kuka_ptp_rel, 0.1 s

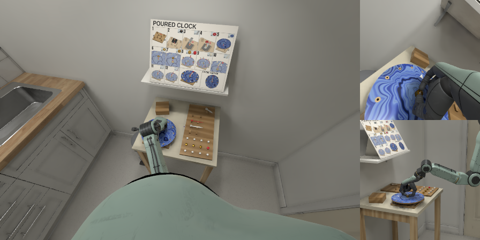R joints -2 7 107 -21 -80 31, 619 -41 44, 4 -2 -100, 85 -53 5, 5, tips 22 38 128, 25 71 131, 8 54 76, -13 52 68. Torso joints 710. Base. Head -17 53. Camera 101 -22 822, 58 -18 -80, -30 -96 0

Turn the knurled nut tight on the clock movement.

PTP_REL {A1 -1.82, A2 1.55, A3 -2.10, A4 -4.38, A5 -3.88, A6 8.03}
GRIP(0.0)
